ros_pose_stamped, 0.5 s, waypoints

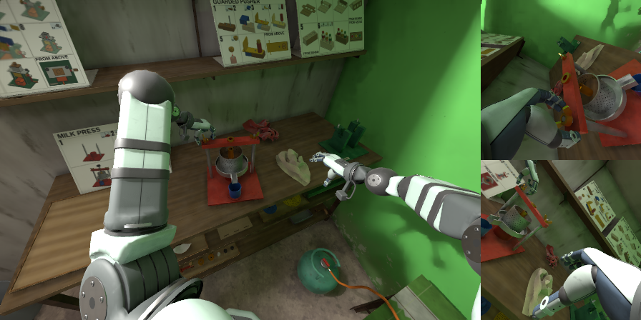R 625 84 246, 21 36 -91, 47 78 41, 81, tips 13 -10 103, 18 89 104, 3 90 105, -11 90 102. L 501 525 260, 11 7 -99, -95 28 -9, 48, tips 13 -9 104, 20 -69 105, 6 -70 105, -8 -34 55. Base. Head 37 44. Camera 121 53 705, 57 44 -69, 61 -80 0
right_pose: {position: {x: 0.6251, y: 0.0836, z: 0.2456}, orientation: {x: 0.260, y: 0.942, z: 0.203, w: 0.054}}
right_gripper: {position: 0.0806}
right_thumb: {thumb_x: 0.0125, thumb_y: -0.0104, thumb_z: 0.1033}
right_index: {index_x: 0.0177, index_y: 0.0890, index_z: 0.1043}
right_middle: {middle_x: 0.0033, middle_y: 0.0896, middle_z: 0.1053}
right_ring: {ring_x: -0.0105, ring_y: 0.0899, ring_z: 0.1022}
left_pose: {position: {x: 0.5012, y: 0.5246, z: 0.2601}, orientation: {x: -0.598, y: 0.799, z: -0.006, w: 0.066}}
left_gripper: {position: 0.0485}
left_thumb: {thumb_x: 0.0125, thumb_y: -0.0086, thumb_z: 0.1045}
left_index: {index_x: 0.0203, index_y: -0.0693, index_z: 0.1053}
left_middle: {middle_x: 0.0058, middle_y: -0.0700, middle_z: 0.1051}
left_ring: {ring_x: -0.0084, ring_y: -0.0338, ring_z: 0.0548}
base: {forward: 0.0000, left: 0.0000, turn_left: 0.000}
head: {pan: 0.651, tilt: 0.760}

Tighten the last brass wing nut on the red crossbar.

right_pose: {position: {x: 0.6250, y: 0.0835, z: 0.2456}, orientation: {x: 0.260, y: 0.942, z: 0.204, w: 0.053}}
right_thumb: {thumb_x: 0.0125, thumb_y: -0.0103, thumb_z: 0.1033}
left_pose: {position: {x: 0.5060, y: 0.5298, z: 0.2687}, orientation: {x: -0.599, y: 0.800, z: -0.007, w: 0.031}}
left_gripper: {position: 0.0520}
left_thumb: {thumb_x: 0.0127, thumb_y: -0.0076, thumb_z: 0.1045}
left_index: {index_x: 0.0203, index_y: -0.0713, index_z: 0.1053}
left_middle: {middle_x: 0.0057, middle_y: -0.0721, middle_z: 0.1050}
left_ring: {ring_x: -0.0084, ring_y: -0.0338, ring_z: 0.0551}
base: {forward: 0.0000, left: 0.0001, turn_left: 0.000}
